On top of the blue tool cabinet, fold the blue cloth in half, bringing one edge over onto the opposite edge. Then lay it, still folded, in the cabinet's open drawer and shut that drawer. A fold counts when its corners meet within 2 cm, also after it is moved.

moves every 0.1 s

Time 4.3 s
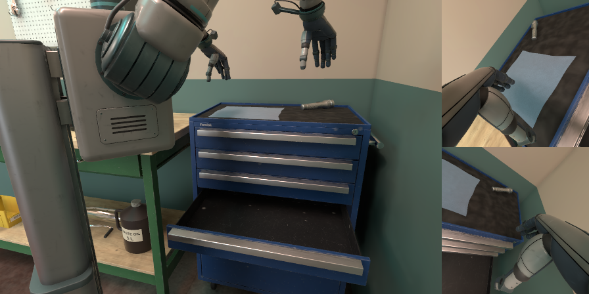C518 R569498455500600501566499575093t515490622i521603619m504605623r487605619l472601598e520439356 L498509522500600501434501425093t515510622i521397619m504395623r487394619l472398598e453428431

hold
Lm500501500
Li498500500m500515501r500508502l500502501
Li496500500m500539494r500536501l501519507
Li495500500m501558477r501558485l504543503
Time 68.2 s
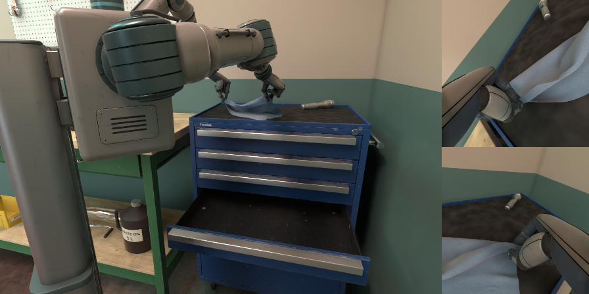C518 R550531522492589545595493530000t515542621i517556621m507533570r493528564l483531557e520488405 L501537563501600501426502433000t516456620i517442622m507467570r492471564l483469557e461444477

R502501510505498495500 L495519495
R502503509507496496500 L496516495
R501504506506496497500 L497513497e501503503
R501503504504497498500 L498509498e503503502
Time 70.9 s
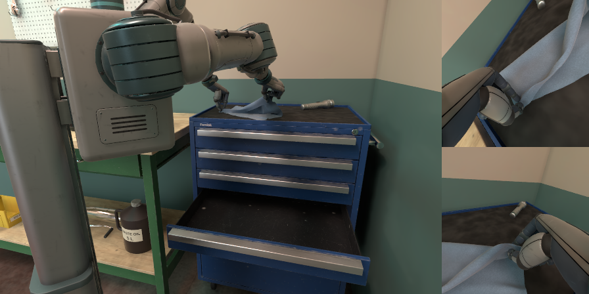C518 R551532526494585553593485535000t515542621i517556621m507533570r493528564l483531557e519490405 L500548561500600501426501433000t516464621i516439622m507466580r492470572l482469564e460447482

Lt499512501i499490501m499498506r499499506
Li500497500r500499503l500499505
Lt500502500
L500500500t500501500m500500501
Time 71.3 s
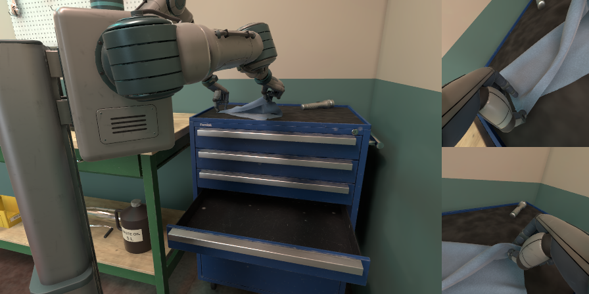C518 R551532526494585553593485535000t515542621i517556621m507533570r493528564l483531557e519490405 L500548561500600501426501433013t515476622i515430623m506464586r491469578l482468569e460447482

Lt500499500
Lt500499500
L500501500t500496500i500503500
Lt501491498i501508499m500501497r500501496l501501498
L500502500t501487497i501513498m500502496l501501496
Lt501491498i501509499m500502496r500501496
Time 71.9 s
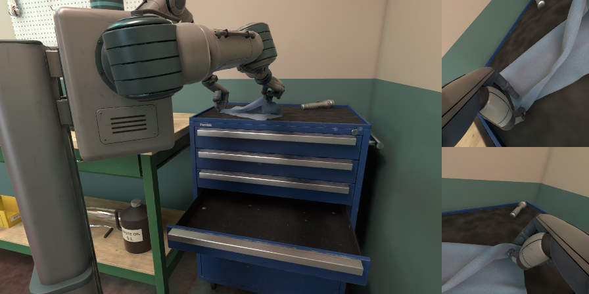C518 R551532526494585553593485535000t515542621i517556621m507533570r493528564l483531557e519490405 L500548561500600501426501433002t516468620i516437622m506465585r491469577l483468568e460447482

Lt500498500i500502500m500502496r500501496l501501496
Lt500502501i500498500m501502496r500501496l501501496
Lt499500501i500501500m501501496r500501496l501500497
Li500501500r500501496l500500499
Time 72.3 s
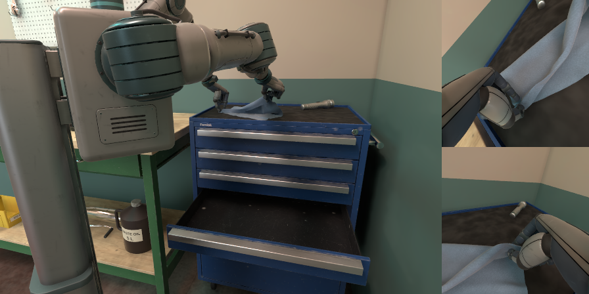C518 R551532526494585553593485535000t515542621i517556621m507533570r493528564l483531557e519490405 L500548561501600501426501433000t516465620i516440622m507467579r492470572l483469563e460447482

Li499500500m500499499r500500498l500499501
L500500500t500503501i500496501m500499502r500500501l500500502
L500499500t500505501i499495501m499498506r500499503l500499506
Lt500516501i499485501m499497507r500499503l499499506
Lt500516501i499486501m499498506r500499503l499499505
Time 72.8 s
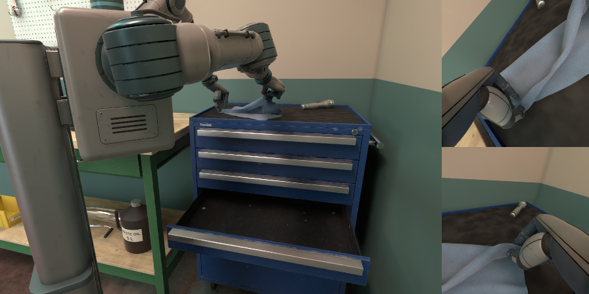C518 R551532526494585553593485535000t515542621i517556621m507533570r493528564l483531557e519490405 L500548561500600501426501433004t515469621i515435623m506465584r492469575l483469566e460447482

Lr500499503
Lt500508500i500494500l500499502
Lt500505500l500499502
hold
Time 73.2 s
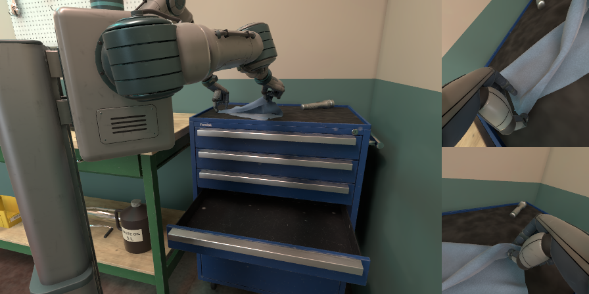C518 R551532526494585553593485535000t515542621i517556621m507533570r493528564l483531557e519490405 L500548561500600501426501433023t515483622i515424623m506464587r492468578l482468569e460447482

Lt500499500
L500499501
L500493501
L500485500
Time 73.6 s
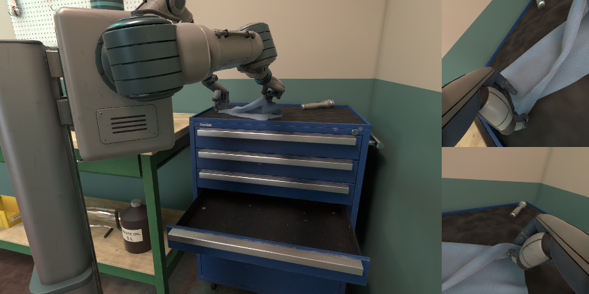C518 R551532526494585553593485535000t515542621i517556621m507533570r493528564l483531557e519490405 L500547561501600500426501433023t515482622i515423623m506464587r492468578l481468570e460447481

L502476501t500499500i500501500
L503472502
L504474503
L503479503
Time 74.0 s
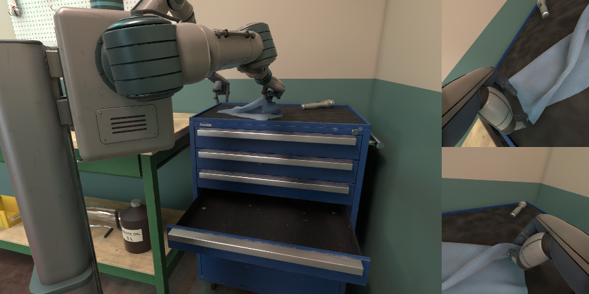C518 R551532526494585553593485535000t515542621i517556621m507533570r493528564l483531557e519490405 L501536562501600501426501433022t515481622i515424623m506464587r492468578l481468570e461444477

L502488502
hold
hold
hold
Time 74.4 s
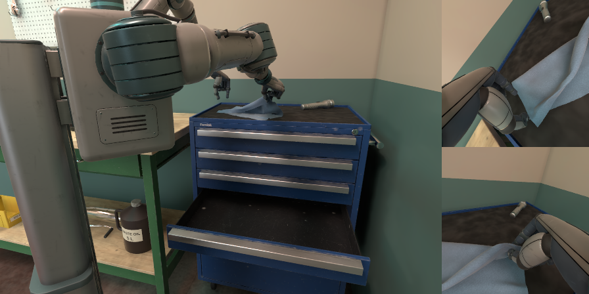C518 R551532526494585553593485535000t515542621i517556621m507533570r493528564l483531557e519490405 L501533562500600501426501433022t515481622i515424623m506464587r492468578l481468570e461443475

R504497500501499497500
R508493501502499493500
R513489502502499489500
R516488502502498487500
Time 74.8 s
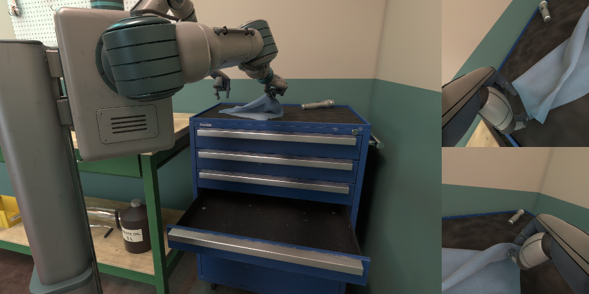C518 R555529527503583555590473536000t515542621i517556621m507533570r493528564l483531557e519488405 L501533562500600501426501433022t515481622i515424623m506464587r492468578l481468570e461443475

R520489499501498486500
R522493496498498487500
R523500492493499489500
R523506489490501491500
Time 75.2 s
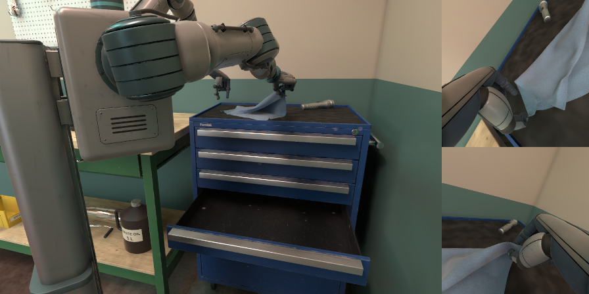C518 R565527524517585550583460540000t515542621i517556621m507533570r493528564l483531557e519488405 L501533562500600501426501433022t515481622i515424623m506464587r492468578l481468570e461443475

R518511488491501495500
R514514488493500498500
R511517488495500500500
R509519489497499502500
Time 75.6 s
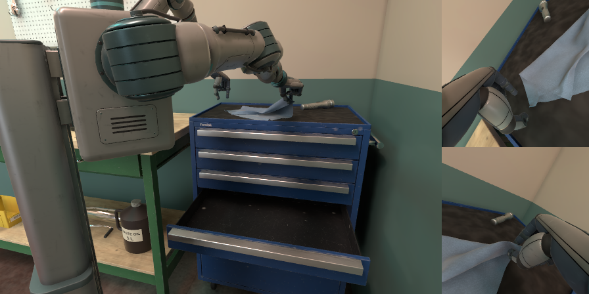C518 R571534519520589542581461543000t515542621i517556621m507533570r493528564l483531557e521490404 L501533562500600501426501433022t515481622i515424623m506464587r492468578l481468570e461443475

R506518491
R504515493499500501500e507507494
R502508497499500501500 Le505502498
hold
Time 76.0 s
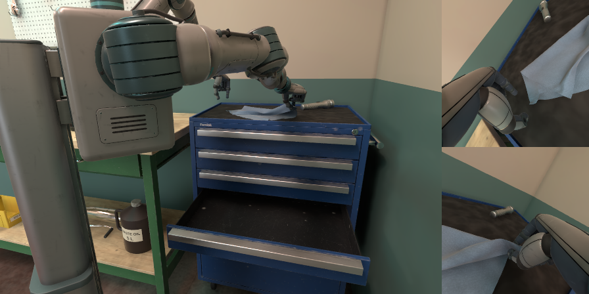C518 R573539517518589541582464544000t515542621i517556621m507533570r493528564l483531557e523492402 L501533562500600501426501433022t515481622i515424623m506464587r492468578l481468570e462443475

hold
L500500500500499500500
hold
hold
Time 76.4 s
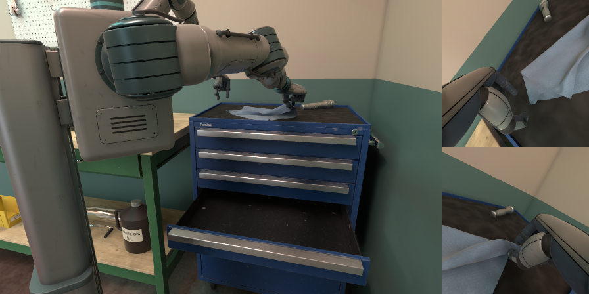C518 R573539517518589541582464544000t515542621i517556621m507533570r493528564l483531557e523492402 L501533562500600501426501432022t515481622i515424623m506464587r492468578l481468570e463444475

R500504500
R500507500i502487496m501500500r499501499
R500506500t501506497i501493498m500500503r499501502l500500502
Rt500492500i499505501m500501510r499500506l500500505
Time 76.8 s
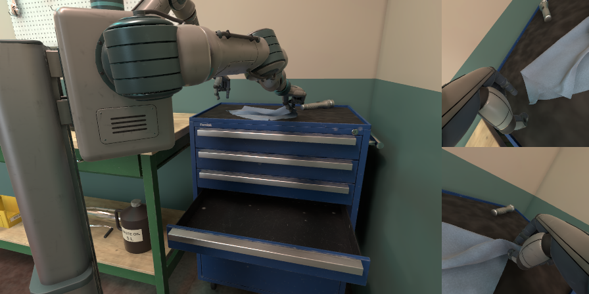C518 R573541517518590541582464544000t515542621i517556621m507533571r492529565l483531557e523493402 L501533562500600501426501432022t515481622i515424623m506464587r492468578l481468570e463444475

Rt500483501i499514502m499501513r499502511l499501512
Rt500482501i498516502m499503513l500501508
Rt500487500i499511501m499503509
R500500500t500495500r500501503l500501502
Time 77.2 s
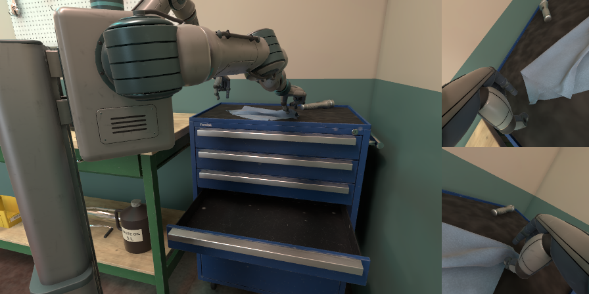C518 R573541517518589541582464544014t515524622i515571623m506536586r491531576l483532566e523493402 L501533562500600501426501432022t515481622i515424623m506464587r492468578l481468570e463444475

Rm500501502r500501503l500501502
Rl500501502
Rl500500504
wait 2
R499491499r500500499 L503500501500502500500t500496500i500505500
R497482499 L506501502500504500500
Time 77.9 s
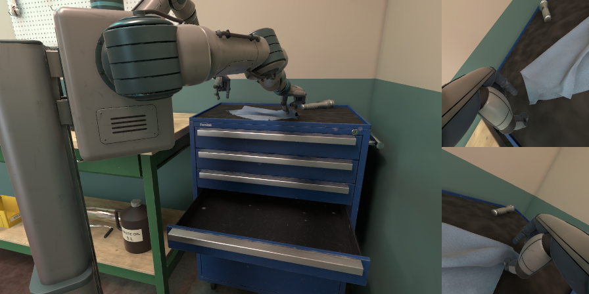C518 R573540517518589541582464544015t515524622i515571623m506536587r491532579l482532570e524492402 L502533562500600500426501433021t515481622i515425623m506464587r492468578l481468570e463444475

R493477498500501501500 L509501502499505501500
R489478497499502503500 L511502502499506501500t500497500i500505500
R483484495497504507500 L511502502500507500500t500490498i501512498m501501497r500501497l501501498
R477491495496507510500 L509501502500506500500t500499500i499500500m501500500r499500500l501500501
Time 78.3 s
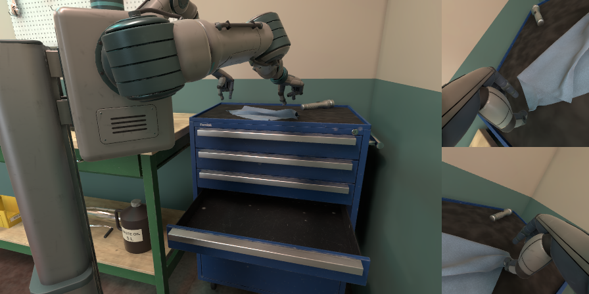C518 R568531515514591539585468542015t515524622i515571623m506536587r491532579l482532570e525485400 L506533563499600500420499440012t515475622i516433623m506464586r492469578l482468570e464446478

R472496494495509512500 L507501502500506500500
R469498494494509512500 L508502502500506500500i499493501m500499502r500500501
R470498494494508512500e494497504 L509501502500506500500
R472498494495508512500 L509501502499505501500
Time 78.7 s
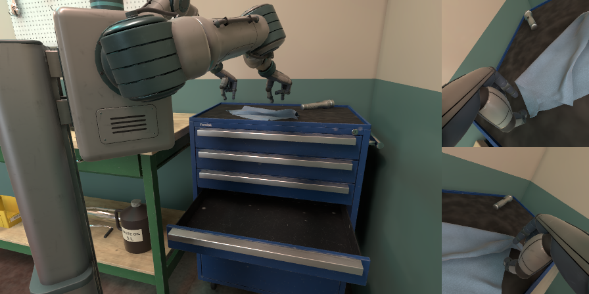C518 R555530512503595530594487532015t515524622i515571623m506536587r491532579l482532570e522482401 L509534564499600500415499448014t515476622i515429623m507464587r491469578l482468570e464449481

R476499494496507511500 L508501502499504501500
R480499496496505508500 L507501501500504500500
R487500497497504505500 L504501500
R493500498499502503500 L502500500500501500500
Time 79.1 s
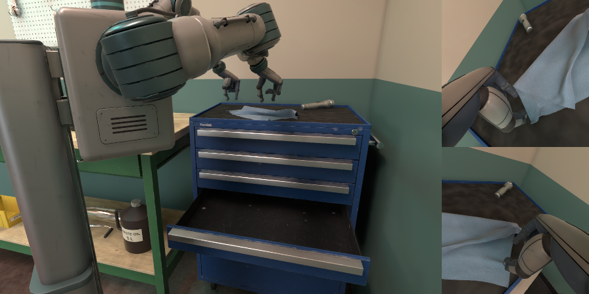C518 R546529509494596525597500524015t515524622i515571623m506536587r491532579l482532570e520481403 L512534565498600499412498452014t515476622i515429623m507463587r492469578l482468571e464451483

R497500499499501502500
L501500500
R500501500500500500500
hold
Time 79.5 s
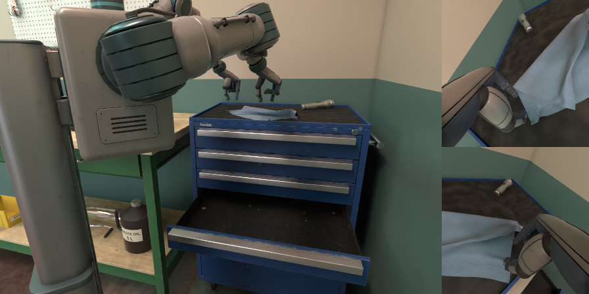C518 R545529509492597525597502523015t515524622i515571623m506536587r491532579l482532570e520481403 L512534565498600499412498452014t515476622i515429623m507463587r492469578l482468571e464451483

hold
R498507499 L499505500
R497516498 L499511500
R495524498e505509498 L498517501500500499500
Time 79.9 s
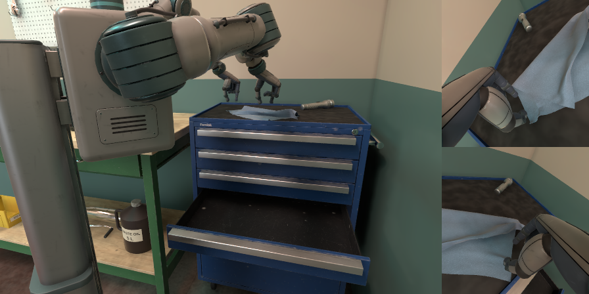C518 R545533508492597525597502523015t515524622i515571623m506536587r491532579l482532570e520481403 L512536565498600499412498452014t515476622i515429623m507463587r492469578l482468571e464452484

R495527497 L498519501
R495524498 L499518500
R497519498 L499515500
R498515499 L499513500
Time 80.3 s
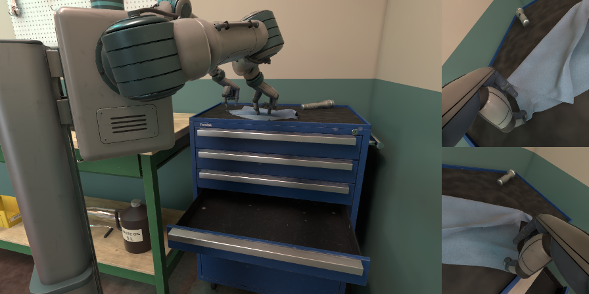C518 R543543507492597525597502523015t515524622i515571623m506536587r491532579l482532570e522485402 L511544565499600499412499452014t515476622i515429623m507463587r492469578l482468571e464454486

R499512499 L500511500
R499507500 L500507500
hold
hold
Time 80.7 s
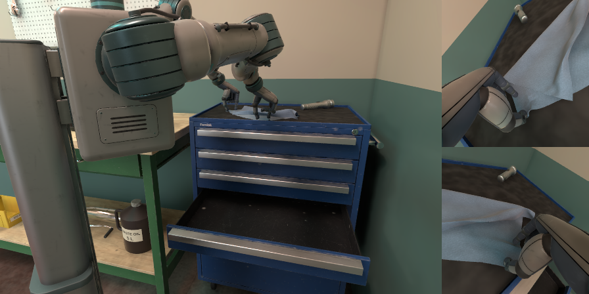C518 R543546507492597525597502523015t515524622i515571623m506536587r491532579l482532570e522486403 L511547565499600499412499452014t515476622i515429623m507463587r492469578l482468571e464456488

hold
hold
hold
R501502500 L500502500
R500504500 L500504500
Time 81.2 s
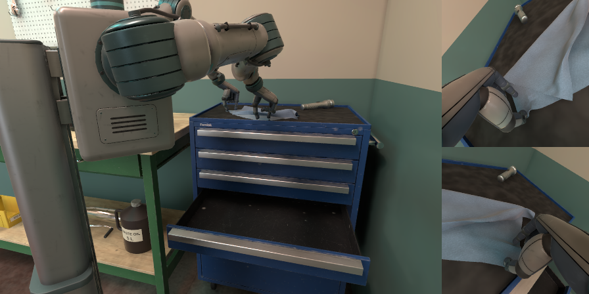C518 R543546507492597525597502523015t515524622i515571623m506536587r491532579l482532570e522486403 L511547565499600499412499452014t515476622i515429623m507463587r492469578l482468571e464456488

R500505500 L500505500
R500504500 L500505500
R501504501 L500506500
R501505501 Lt500500501
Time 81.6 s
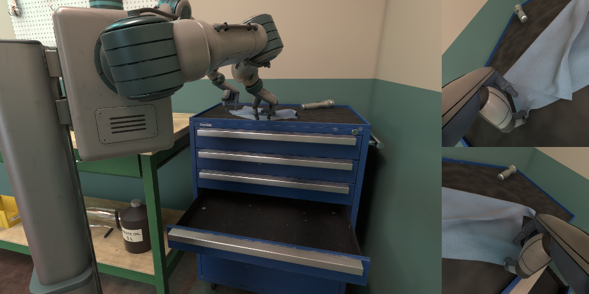C518 R543548507492596525597502523015t515524622i515571623m506536587r491532579l482532570e522486403 L511548565499600500412499452014t515476621i515429623m507463587r492469578l482468571e464456488

R500506501
Li501500499
R501505502
hold
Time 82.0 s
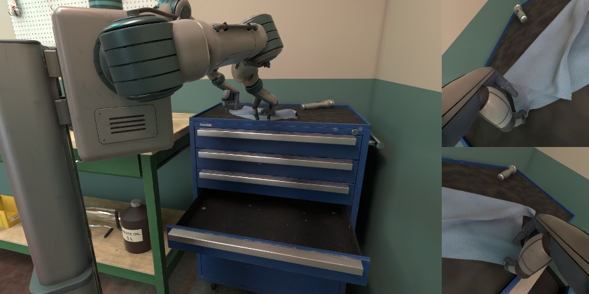C518 R542548507492596525597502523014t516524622i515571623m506536587r491532579l482532570e522486403 L511548565499600500412499452013t515475622i515429623m507463587r492469578l482468571e464456488

Rt499500500 Lt501502501
Lt501494499i500503500m500501499r500500499l500500499
Rt498500500 Lt502484495i501513498m500502496r500501496l501501497
Lt503474490i503524494l502501496
Lt503477491i503522494m500502496r500501496
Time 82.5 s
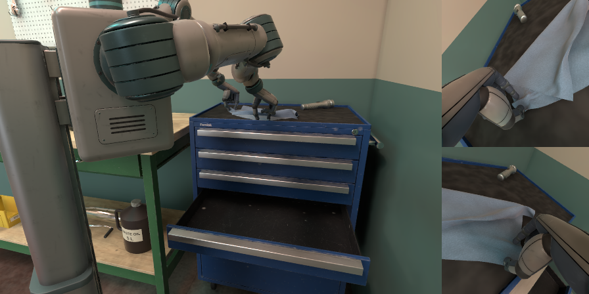C518 R543548507492596525597502523015t515524622i515571623m506536587r491532579l482532570e522487403 L511548565499600500412499452000t516462618i517440621m507465584r492469576l482469568e464456488

Lt501491497i501509498m500502496r500501496l502500496
Ri499500500 Lt500498500i500501500m500502496r500501496l501501496
Lt499502502i499497501m500502496r500501496
Lt499503502i499496501m500501496r500501496l501501496
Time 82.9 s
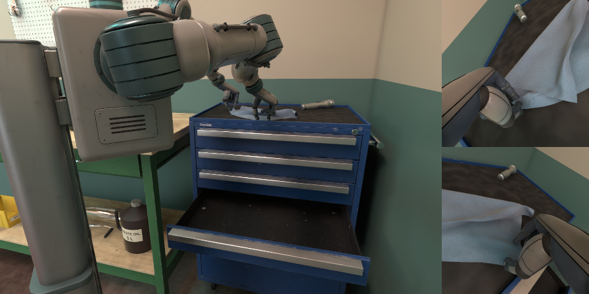C518 R542548507492596525597502523014t515524622i515571623m506536587r491532579l482532570e522487403 L511548565499600500412499452000t516460618i517443620m507467580r492470572l483470563e464456488

Lt499504502i499494502m500501496r500501496
Rt499504500i500495499 Lt500499500i500498501r500501496l500499499
Rt500504500i501495500 L501505501t501490496i501509498m500500497r500500497l500499500
L501506501t503479490i504520492r500500497l500499500
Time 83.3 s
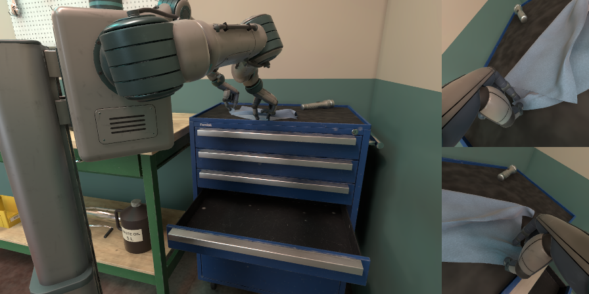C518 R542548507492596525597502523012t515525622i515568623m506536587r491532579l482532570e522487403 L511548565499600500412499452000t516459619i517443621m507468576r492471569l483470560e464456488

Rt500504500 Li504520492m500500497r500500497l501499498
Rt500505500i500496500 L500506501t503480490i504520492m500500497r500500496
R501506501499500500500i500495499 L500507501m500500496l501500498
Rt499500500i500495499 Lr500500497
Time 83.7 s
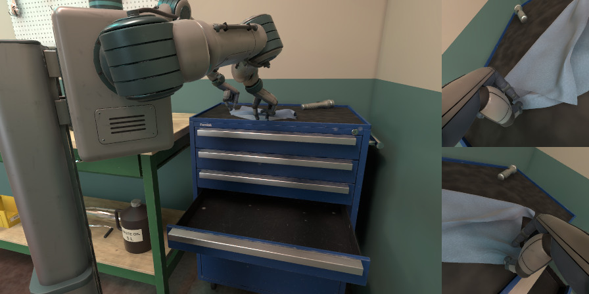C518 R542548507492596525597502524009t516526622i515564622m506536587r491532579l482532570e522487403 L511548565500600500412500452000t516459619i517444621m507468573r492471566l483469558e463457488

R502505502t499499500 Lt503476489i505524490m500500497r499500497
R502505502500500501500i500501500
R501506502i500503501 Lt503475488i505525489
Lt503474488i505527488r500500498
